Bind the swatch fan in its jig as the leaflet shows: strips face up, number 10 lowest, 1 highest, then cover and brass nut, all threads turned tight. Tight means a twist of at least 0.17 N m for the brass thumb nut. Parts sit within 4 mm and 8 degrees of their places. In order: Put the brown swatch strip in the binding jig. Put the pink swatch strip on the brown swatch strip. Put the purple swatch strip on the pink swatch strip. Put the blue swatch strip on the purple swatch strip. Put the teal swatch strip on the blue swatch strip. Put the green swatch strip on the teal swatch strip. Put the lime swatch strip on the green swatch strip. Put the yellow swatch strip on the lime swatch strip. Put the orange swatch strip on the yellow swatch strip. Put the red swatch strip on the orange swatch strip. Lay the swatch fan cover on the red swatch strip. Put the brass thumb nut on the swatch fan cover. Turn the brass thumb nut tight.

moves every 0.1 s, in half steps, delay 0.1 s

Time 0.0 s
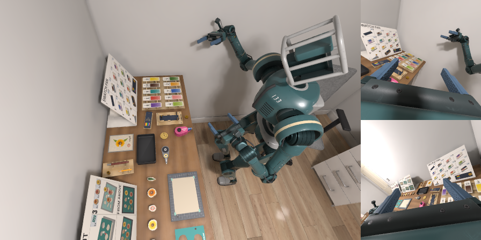C556 R550652496422507438446541574110e642703519 L564680375454508588588490547110e638732322

hold
B505501503
B518505512
B533510522
B544514530
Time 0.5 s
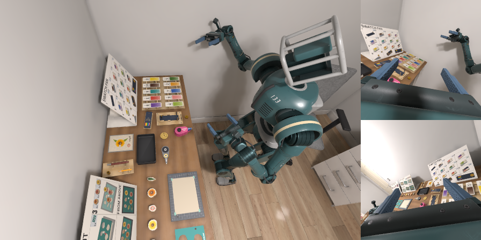C556 R544652492423507437444540572110e638703518 L561679372452508587587491549110e637732321

B547515531
B541513527
B527509518
hold
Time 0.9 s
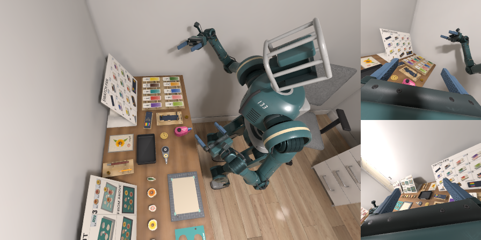C556 R517653476429508430439541568110e610703510 L544680357445508583582490556110e625732313

hold
hold
hold
hold
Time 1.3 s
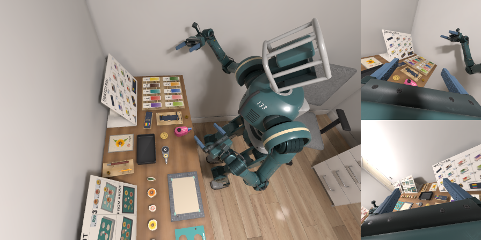C556 R517652475429507430438541567110e606703509 L544680357444508583582490556110e624732312

hold
hold
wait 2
R497500499
R492502495
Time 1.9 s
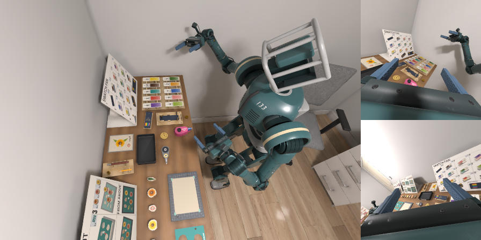C556 R516652475429507430438541567110e606703509 L544680356444508583582490556110e624732312

R486506490501498497500e487496500
R480508486502498495500e479494501
R473510480502496493500e475492503
R468512476502496493500e474488503
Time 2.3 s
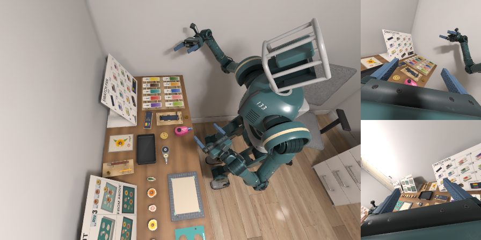C556 R514653473430509429438541567110e604702509 L544680356444508583582490556110e624732312

R461516474504498492500e469486503
R457520471507498491500e465482504
R454524468509498488500e463478505
R452526468510498488500e462474506
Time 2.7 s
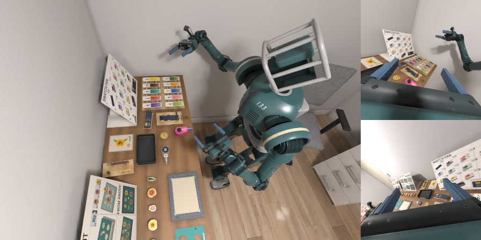C556 R506657467432515428439543566110e597699510 L544680356444508583582490556110e624732312

R452530468512500487500e461472504
R451534471514502486500e463468505
R449536478517504488500
R450540486519506487500
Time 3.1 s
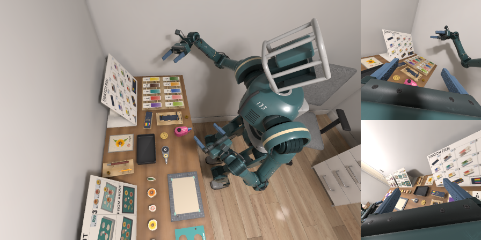C556 R495663461435528429443543570110e589693511 L544680356444508583582490556110e624732312

R453544494521508488500e470460507
R454546502523510487500e477460508
R456546514523512487500e480456509
R458546526524514489500e484456508
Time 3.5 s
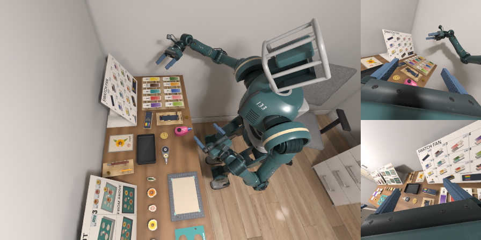C556 R485672459435544438450537578110e583685512 L544680356444508583582490556110e624732312

R463546539526516490500e491458510
R468544548524518491500e493460509
R473542555523518492500e497462510
R476538562523518492500e501466508
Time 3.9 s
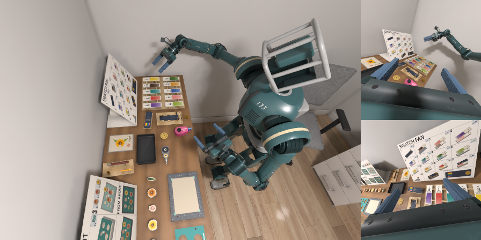C556 R477682466434559454462526589110e580676514 L544680356444508583582490556110e624732312

R482534566523518492500e500470506
R486530567521518494500e503470508
R490526565518518496500e510474509
R495520562516516496500e506480506
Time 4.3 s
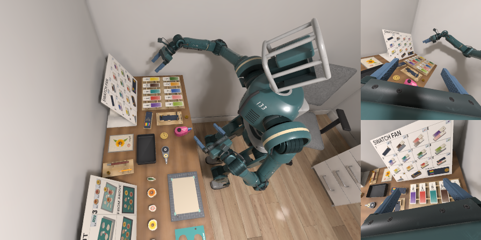C556 R473690479433569473474512596110e580670515 L544680356444508583582490556110e624732312

R497518556513514495500e506486504
R498514548511510496500e506486504
R499512539510508498500e506488504
R500508528506506500500e503492503
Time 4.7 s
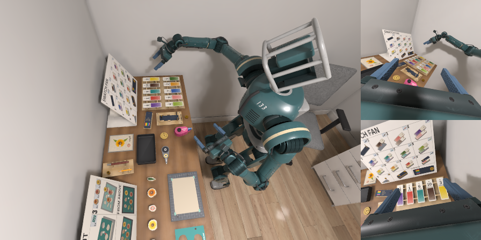C556 R472694491433573487484503599110e581666517 L544680356444508583582490556110e624732312

R502504516504504499500e505496502
R500500506
hold
hold
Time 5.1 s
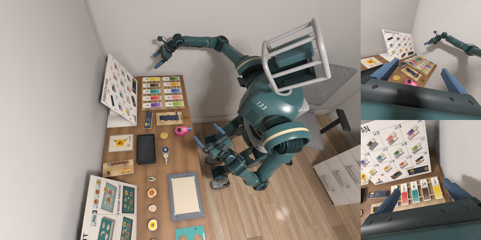C556 R472694495433574492487500599110e582665517 L544680356444508583582490556110e624732312

hold
R500504500 L500502500
R500512500e500512500 L500512500e500512500
R500528500e500526500 L500528500e497528499
R500542500e500540500 L500542500e500542500
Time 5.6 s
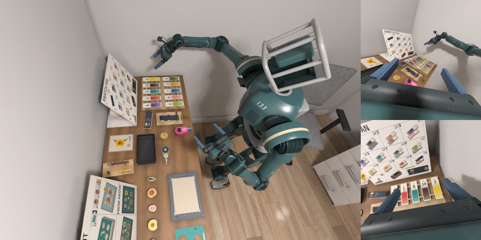C556 R472696495433574491487500599110e582665517 L544681356444508583582490556110e624733312

R500552500e500546500 L500552500e507546502
R500554500e500548500 L500554500e510546503
R500550500e500546500 L500550500e505544502
R500542500e500542500 L500542500e498542501
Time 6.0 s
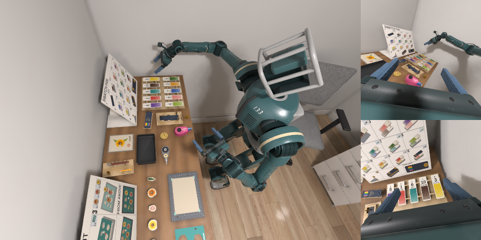C556 R472706495433574492487500599110e582675517 L544691356444507583582490556110e626742312

R500540500e500542500 L500540500e497542499
R500540500e500542500 L500542500e499542498
R500544500e500542500 L500544500e500542500
R500538500e500542500 L500538500e495542498
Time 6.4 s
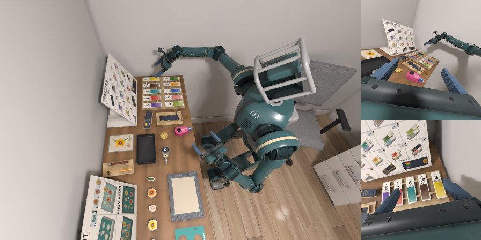C556 R472715495433574492487500599110e582684517 L544700356444507583582490556110e626751312

R500524500e498536501 L500524500e485536495
hold
hold
hold
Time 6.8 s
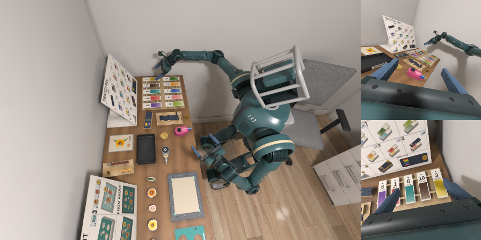C556 R472720495433574492487500599110e582691517 L544706356444508583582490556110e624758312

hold
hold
R496506499
R489514500500500500480
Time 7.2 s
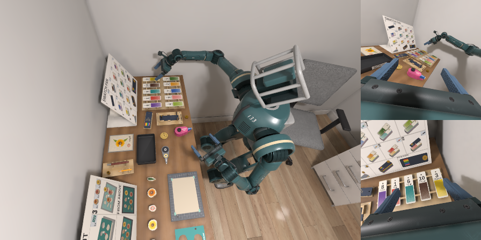C556 R472720495433574491487500599110e582690517 L544705356444508583582490556110e624758312

R478528497
R469540496500500500460
R464544496500500500460
R466542495500500500463
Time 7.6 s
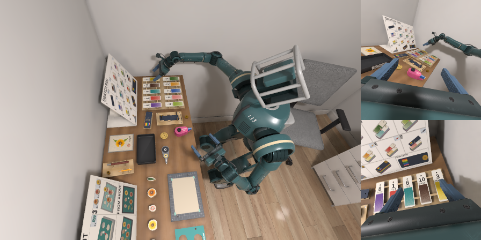C556 R468726495433574491487500599088e578693515 L544706356444508583582490556110e624758312

R475532496
R485520499
R492508501
hold
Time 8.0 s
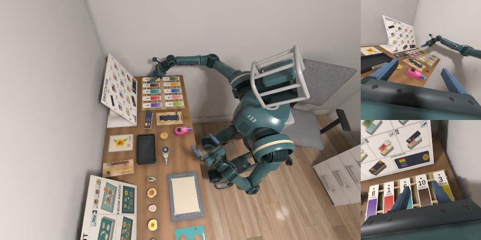C556 R463733494433574491487500599052e574696512 L544706356444508583582490556110e624758312

hold
hold
R497510499
R493520498
R486538497
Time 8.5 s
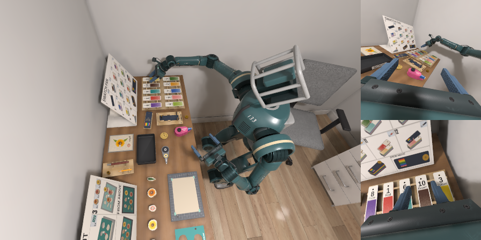C556 R462733494433574491487500599051e573696512 L544706356444508583582490556110e624758312

R481546494500498500500
R479550495
R481542494
R486532497
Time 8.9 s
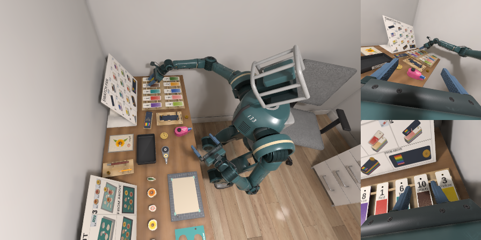C556 R459742493433574491486500599051e570700509 L544706356444508583582490556110e624758312

R489522500
R494512500
R496506499
hold
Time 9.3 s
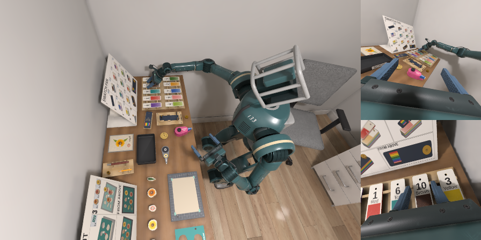C556 R456748493433574491487500599051e568702506 L544706356444508583582490556110e624758312

hold
R500500500500500500482
hold
hold
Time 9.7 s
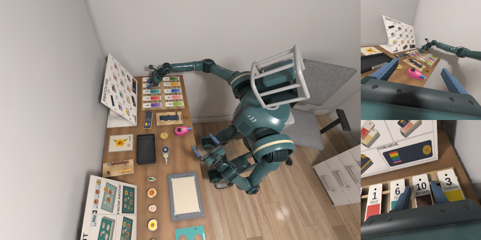C556 R456748493433574491487500599046e567702506 L544706356444508583582490556110e624758312

hold
hold
R500500500500500500491
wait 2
R500486500
R502470499
R506446494
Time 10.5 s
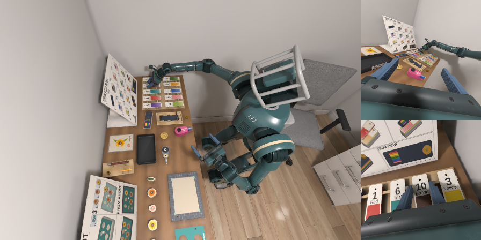C556 R456747493433574491487500599041e567702506 L544706356444508583582490556110e624758312

R512434481
R531450444
R547478408
R558500390500500500500
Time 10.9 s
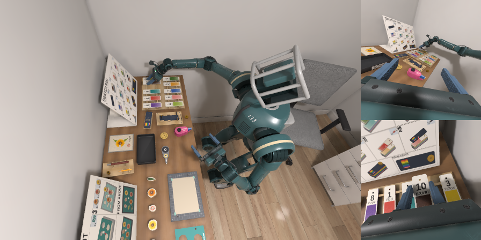C556 R459735487433574491487500599041e569698509 L544706356444508583582490556110e624758312

R561504386
R563504386
R561504386e491506493
R560504384
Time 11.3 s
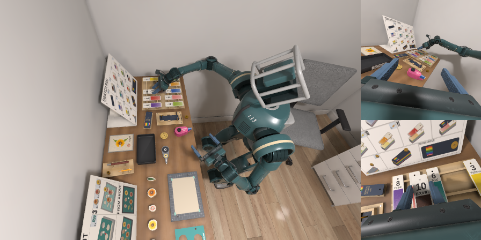C556 R472735464433574492487500599041e571699510 L544706356444508583582490556110e624758312

R561504386498500501500
R561506386
R558504390
R554502397
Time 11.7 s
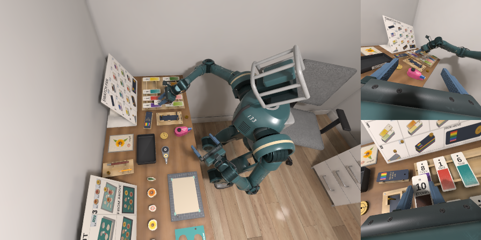C556 R484736440433573491487500599041e566703505 L544706356444508583582490556110e624758312

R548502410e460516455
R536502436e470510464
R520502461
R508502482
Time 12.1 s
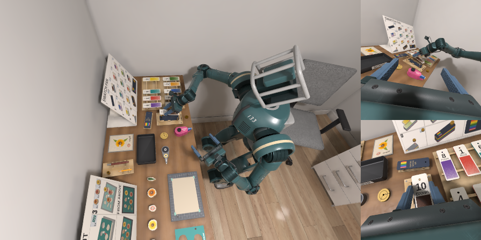C556 R494736421433573491487500599041e558707496 L544706356444508583582490556110e624758312

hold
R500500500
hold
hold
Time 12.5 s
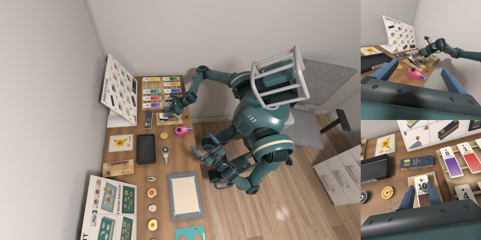C556 R495736419433574491487500599032e557708494 L544706356444508583582490556110e624758312

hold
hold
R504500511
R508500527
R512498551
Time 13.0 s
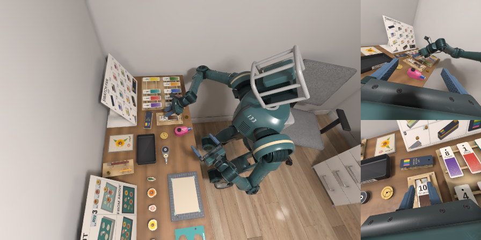C556 R495736420433574491487500599032e558708495 L544706356444508583582490556110e624758312

R518498572500500500507
R524498595
R529500609499500498513
R531498614
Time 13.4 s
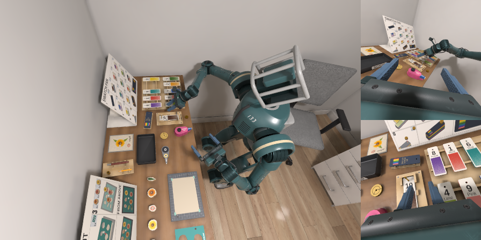C556 R499736434433574491487500599039e569703507 L544706356444508583582490556110e624758312

R530500612502498499505
R526506601502498499500
R521512586
R516514560
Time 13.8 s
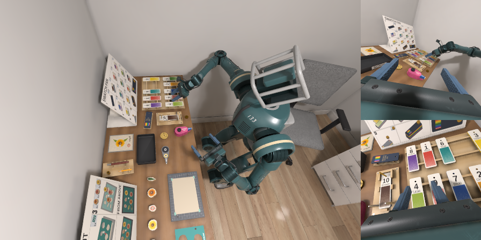C556 R505736457433574491486500599051e590691520 L544706356444507583582490556110e624758312

R509512535
R504508516
hold
R501500502
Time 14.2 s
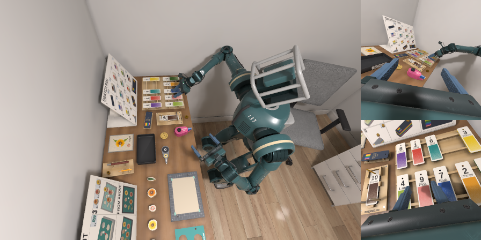C556 R508739466433574491486500599051e598685522 L544706356444508583582490556110e624758312

hold
R498500501
R491506499
R484516497
R473528497
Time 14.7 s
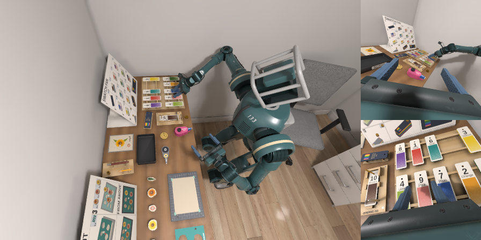C556 R507740466433574491486500599051e598685522 L544706356444508583582490556110e624758312

R466536495
R471532496500502500500
R482524498
R492512501
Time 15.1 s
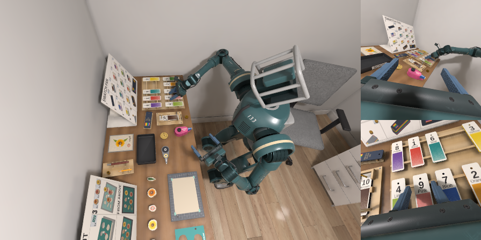C556 R501746466434574491487500599051e592691521 L544706356444508583582490556110e624758312

R496506499
hold
hold
R501500502500500500482
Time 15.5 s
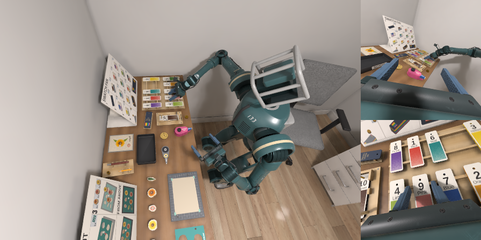C556 R500747465433574492487500599051e591692520 L544706356444508583582490556110e624758312

hold
hold
hold
hold
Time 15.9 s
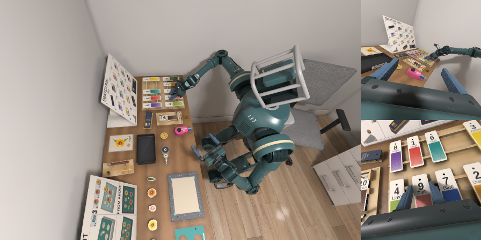C556 R500747466434574492487500599041e591692520 L544706356444508583582490556110e624758312

R500500500500500500491
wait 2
R500488500
R501476497
R501454496
R498440488
R497450456
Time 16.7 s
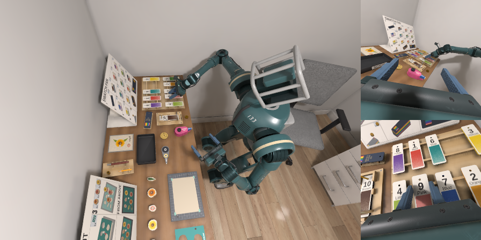C556 R500742465433574491487500599041e592691520 L544706356444508583582490556110e624758312

R492472420e437532472
R488490396e414542457
R487498388e407550443
R488504385e410554435
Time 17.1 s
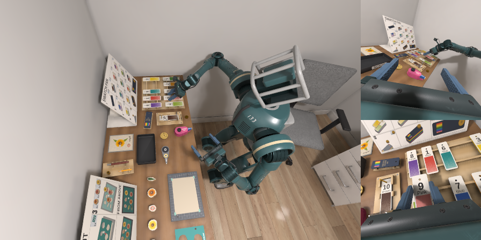C556 R498735451434574491487500599041e581696516 L544706356444508583582490556110e624758312

R489504389e416546426
R491502399e427534429
R493502415
R494502443498500501500
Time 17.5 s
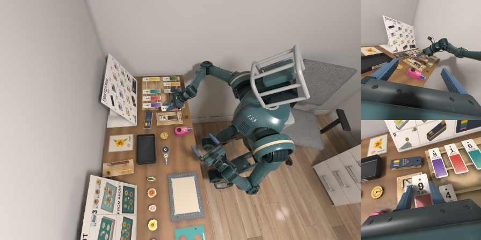C556 R496736428434574492487500599041e563705501 L544706356444508583582490556110e624758312

R496502465
R498502484
hold
hold
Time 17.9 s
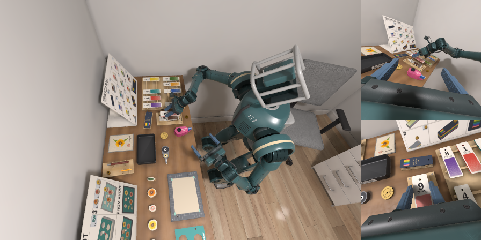C556 R495736419434574491487500599041e557708494 L544706356444508583582490556110e624758312

hold
R498504501
R496510499
R494512500
R494512500
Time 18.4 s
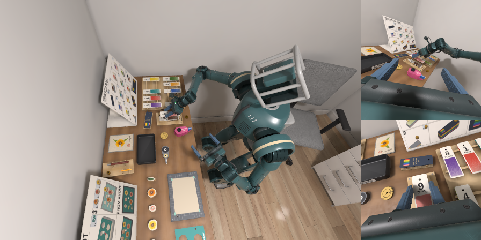C556 R495737419434574491487500599041e557708494 L544706356444508583582490556110e624758312

R496514499
R500518500
R502518499
R500520500
